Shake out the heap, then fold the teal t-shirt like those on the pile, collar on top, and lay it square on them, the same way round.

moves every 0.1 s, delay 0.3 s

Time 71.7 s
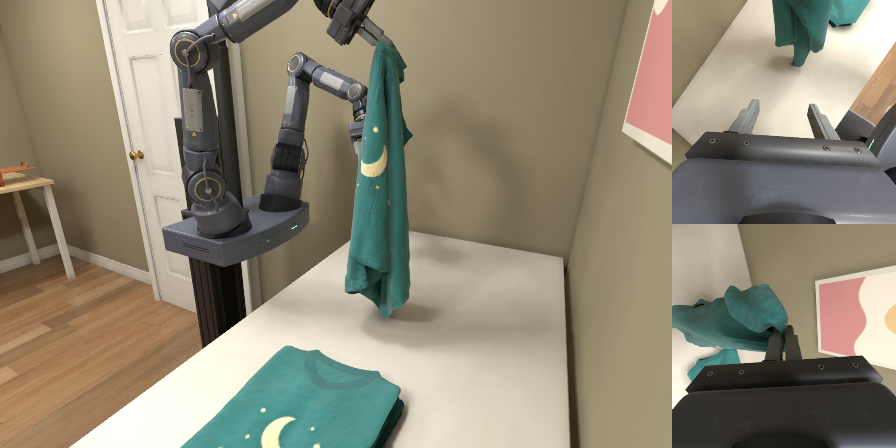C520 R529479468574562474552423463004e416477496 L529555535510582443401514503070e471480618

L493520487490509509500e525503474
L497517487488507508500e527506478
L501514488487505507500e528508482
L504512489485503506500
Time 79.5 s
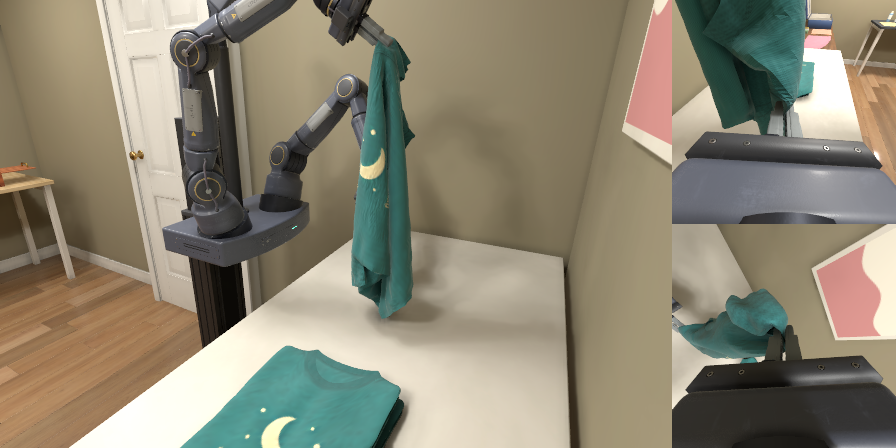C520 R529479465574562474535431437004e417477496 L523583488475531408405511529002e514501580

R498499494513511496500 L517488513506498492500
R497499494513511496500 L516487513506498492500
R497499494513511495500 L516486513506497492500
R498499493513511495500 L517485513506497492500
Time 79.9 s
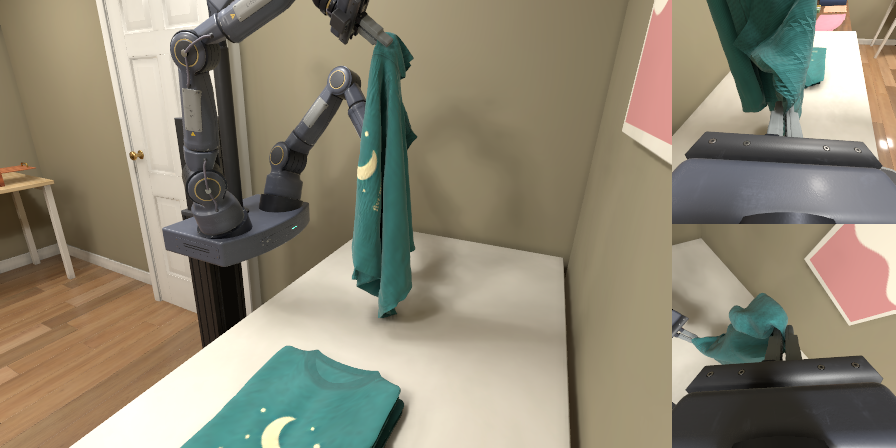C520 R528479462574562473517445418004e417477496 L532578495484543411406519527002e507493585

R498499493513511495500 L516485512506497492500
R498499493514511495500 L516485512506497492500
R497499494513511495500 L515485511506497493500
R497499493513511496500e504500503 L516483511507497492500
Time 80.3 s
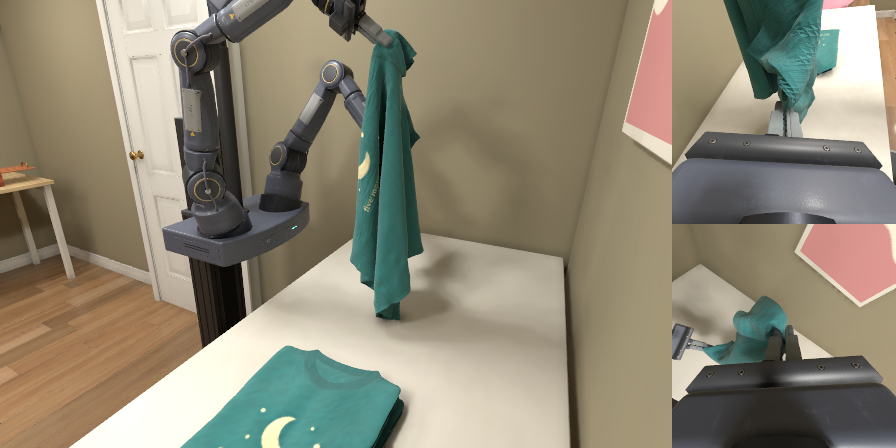C520 R528479459574562473501459409004e417478496 L538572499492551414407527525002e502490588

R497498493513511496500e505500503 L516482511507498492500
R498498492513511495500e505501501 L517481511507498491500
R497498491513511495500e504501500 L517480511507497491500
R497498491513511495500 L516479510507497491500
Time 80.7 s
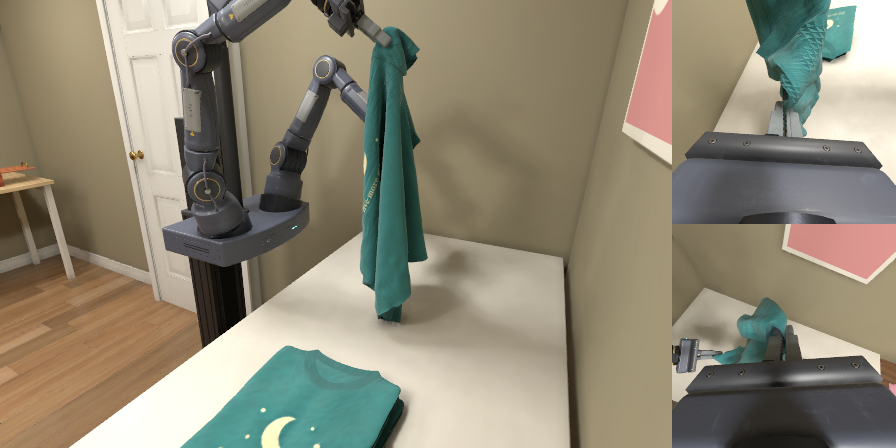C520 R527479456574562473484478404004e418478496 L545566504501559419410535524002e496486591

R497498491513511495500 L517477510507497492500
R497499490514511495500 L518477510507497492500
R497498490513511496500 L517476509507497491500
R497498491513511496500 L516475509507497491500
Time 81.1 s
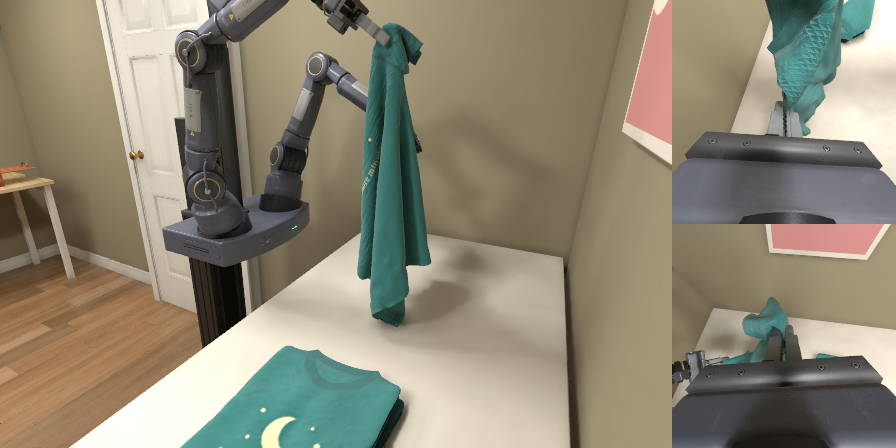C520 R527478451574562473465501406004e420478496 L554556509514567427414545525002e489482593

R497498492513511495500 L515474510507497491500e488496495
R497498491513511495500 L514474510506497491500e489496494
R497497491513511495500 L514472509507497491500
R497498493513511495500 L513472509507497491500
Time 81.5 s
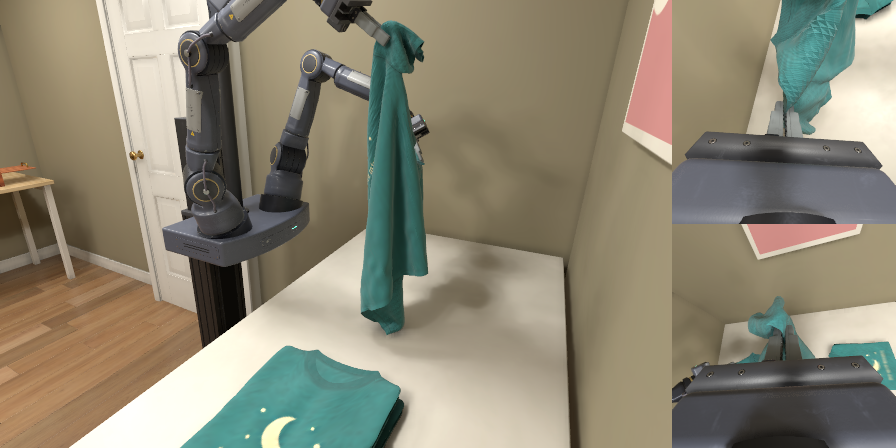C520 R526478447574562473452521415004e421478495 L562546512525572435419552526002e484481592

R497498494513511495500 L511472509507497491500
R497498495513511495500 L508472509507497492500
R498498495513511495500 L507472508507498492500
R498498496513511495500 L506470508505498492500
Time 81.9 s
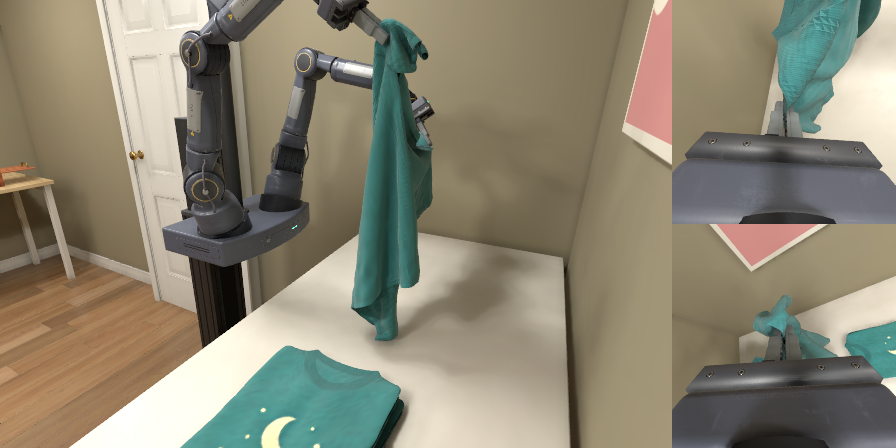C520 R525477444574562473441540429004e423478495 L567535516537573443425560529002e480479591

R498498497511511495500 L504469507502498493500
R498498497511512494500 L503465508501498494500
R497498497511512494500 L503463508501498494500
R498497497510512494500 L502460507501498494500
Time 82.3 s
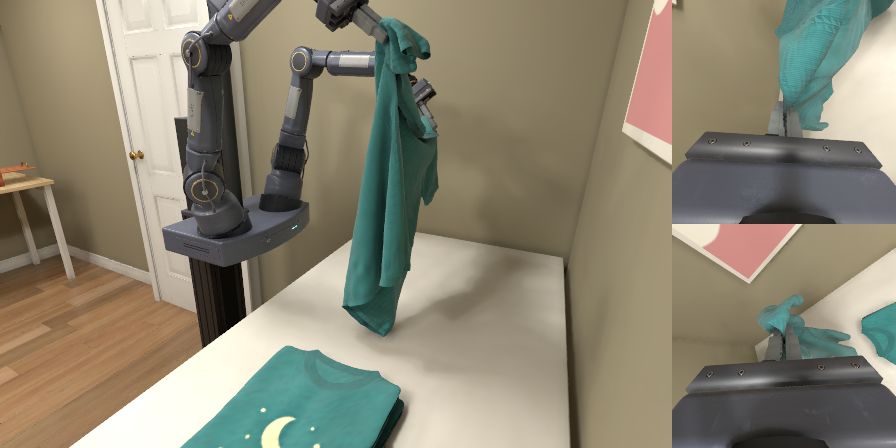C520 R525477442574562473435554446004e424479494 L570524519546573450430565531002e477478590

R498497497510512495500 L502460507501498494500e495500497
R498498497510512494500 L503458507501498494500e496500495
R498498497510511494500 L502459507501498494500e499500494
R497497498511511494500 L502460507501498494500e500500495
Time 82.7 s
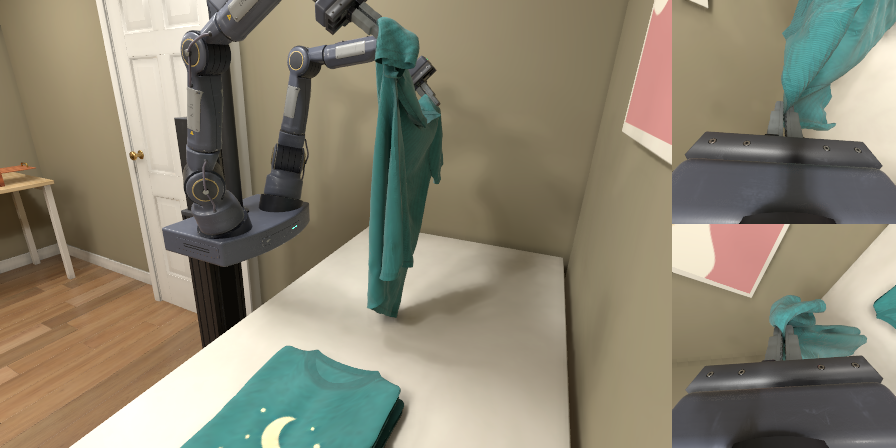C520 R525476440574560469433566467004e423478495 L572509522553570452435570530002e475478592

R497498498511512494500 L502462506500498494500e501501494
R498498498511512494500 L502464505501498494500
R499499499510512495500 L501468505501498494500
R498498499510512495500 L501473505501498493500
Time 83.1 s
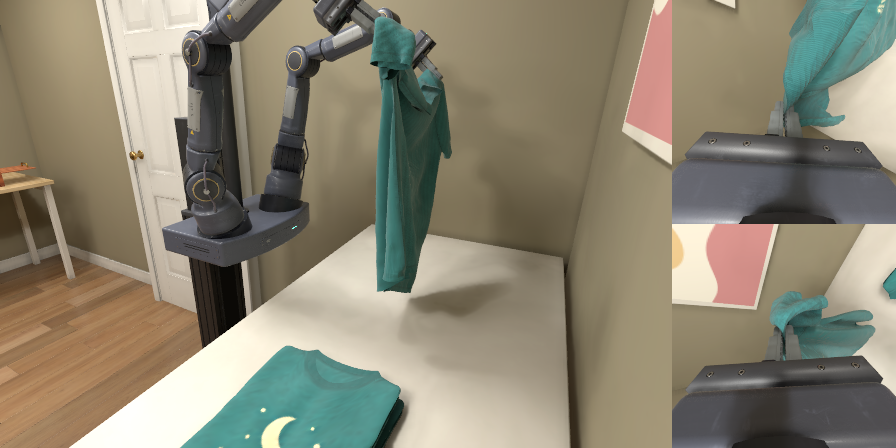C520 R524476438574558466436576492004e423478497 L573490525561565455441575529002e474478589

R498498499511512494500 L501477504501498493500
R498498499511511494500 L500482503501498494500
R498499500509510494500 L500488502500498495500
R498499501506507496500 L500494501500499496500
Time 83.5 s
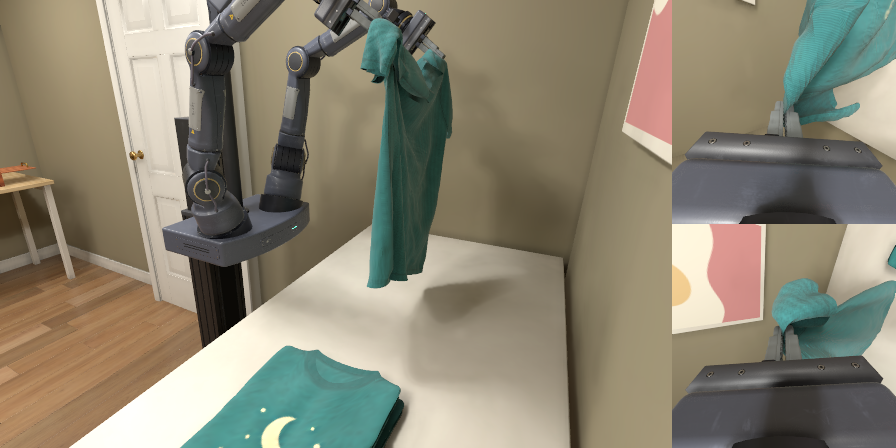C520 R524475438572558462443581515004e424478499 L574478526568560458447580529002e474478587

R498499501
L498499501
hold
hold
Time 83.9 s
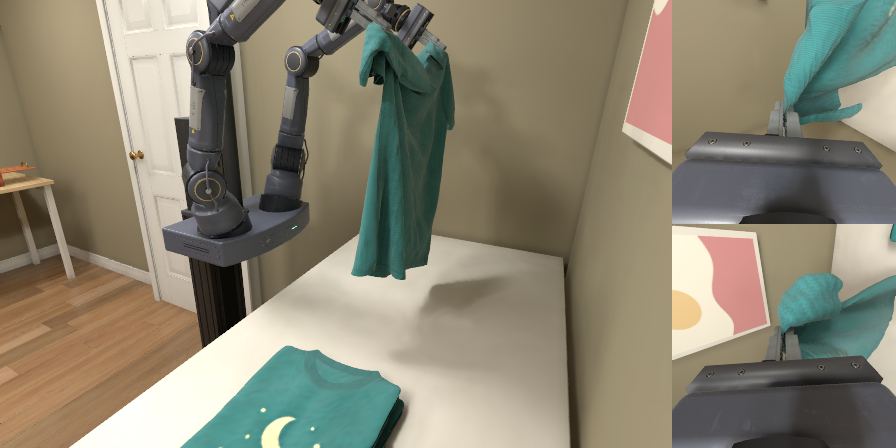C520 R524475438571558460450582528004e424478500 L574475527572557459451582528002e473478587

hold
hold
hold
hold
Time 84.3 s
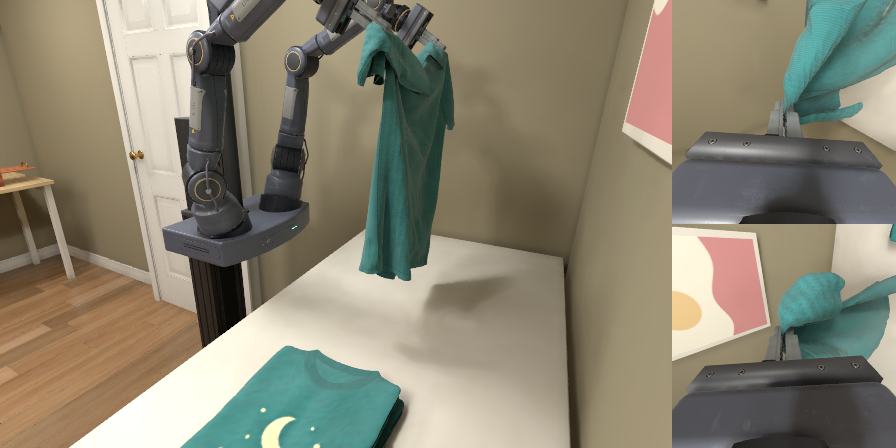C520 R524475437571558460449582528004e424478500 L574475527572557459451582528002e473478587

hold
hold
hold
hold
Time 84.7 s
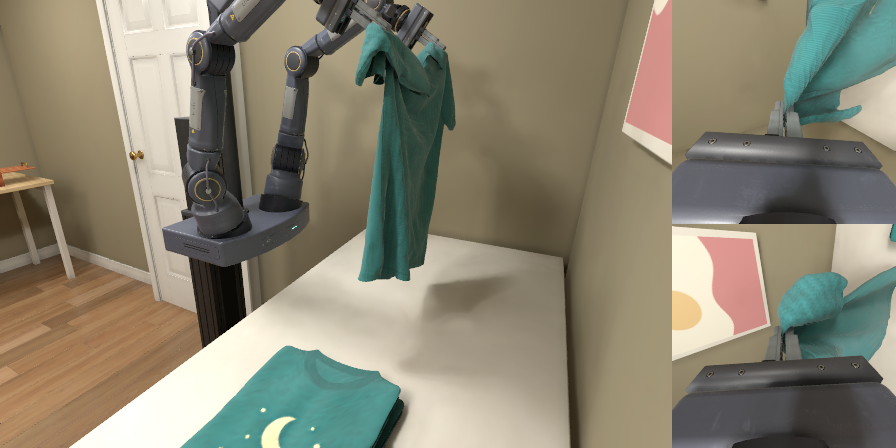C520 R524475437571558460449582528004e424478500 L574475527572557459451582528002e473478587

hold
hold
hold
hold
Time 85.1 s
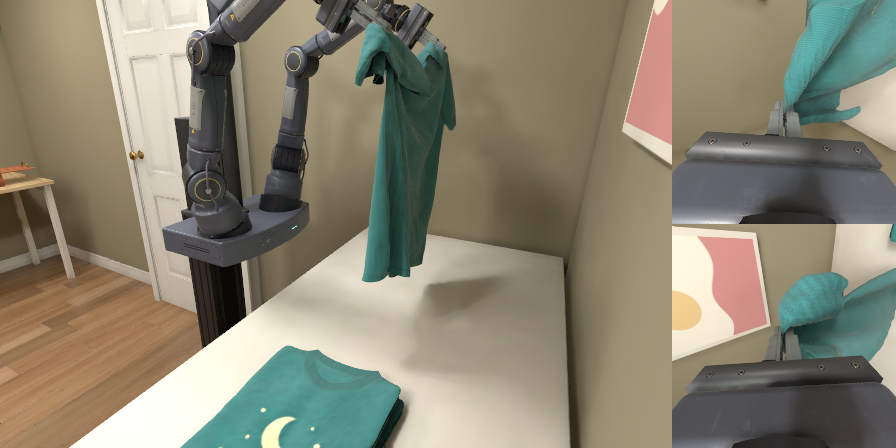C520 R524475437571558460449582528004e424478500 L574475527572557459451582528002e473478587

hold
hold
hold
hold
